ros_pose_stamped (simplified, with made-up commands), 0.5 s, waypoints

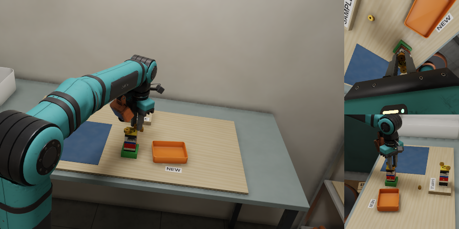R 637 -48 955, 0 0 -100, -45 -89 0, 20. Camera -322 -348 1652, 83 15 -53, 26 -96 13
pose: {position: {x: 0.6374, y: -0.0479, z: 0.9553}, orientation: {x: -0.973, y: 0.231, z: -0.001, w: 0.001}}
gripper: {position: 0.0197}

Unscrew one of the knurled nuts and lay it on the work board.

pose: {position: {x: 0.6377, y: -0.0474, z: 0.9551}, orientation: {x: -0.978, y: 0.206, z: 0.000, w: 0.001}}
gripper: {position: 0.0347}
